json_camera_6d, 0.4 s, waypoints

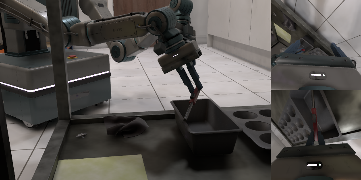R 169 -8 844, 47 88 9, -79 38 49, 13. L 164 -112 1059, -3 97 -26, 78 19 60, 110. Camera 354, -3 -96 -27
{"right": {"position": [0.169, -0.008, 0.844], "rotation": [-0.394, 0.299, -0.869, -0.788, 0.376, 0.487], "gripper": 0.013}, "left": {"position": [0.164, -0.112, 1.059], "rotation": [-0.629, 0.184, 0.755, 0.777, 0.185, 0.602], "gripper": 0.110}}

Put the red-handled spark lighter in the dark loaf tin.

{"right": {"position": [0.184, 0.049, 0.876], "rotation": [-0.230, 0.307, -0.924, -0.813, 0.461, 0.356], "gripper": 0.010}, "left": {"position": [0.164, -0.112, 1.059], "rotation": [-0.629, 0.183, 0.755, 0.777, 0.185, 0.602], "gripper": 0.110}}
